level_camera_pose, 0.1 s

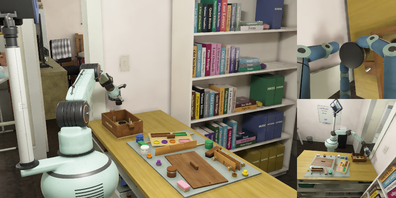R -219 608 2125, 27 69 67, -25 73 -64, 41, tips 0 -22 143, 29 11 145, -29 12 145. Base. Camera 1586, 0 28 96, 100 1 0
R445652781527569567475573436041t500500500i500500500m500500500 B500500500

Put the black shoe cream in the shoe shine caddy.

R445652781527569567475573436026t500500499i485497495m515497495 B492500501
